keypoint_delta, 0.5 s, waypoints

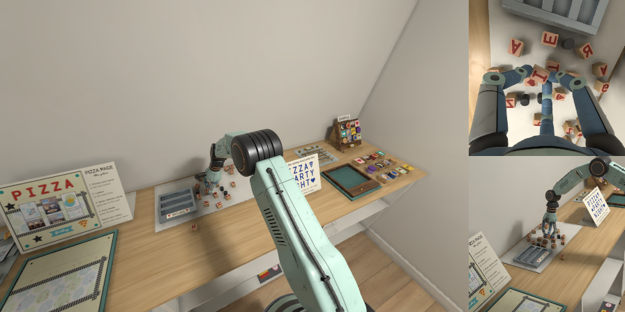R -134 666 569, -26 96 -1, -8 -1 100, 20, tips 0 -34 147, 8 5 147, -9 5 146. Base. Camera 736, 0 62 79, 100 0 0

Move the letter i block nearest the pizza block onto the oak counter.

R494503386509500499499500468t500508498i499495498m502495498 B499500500
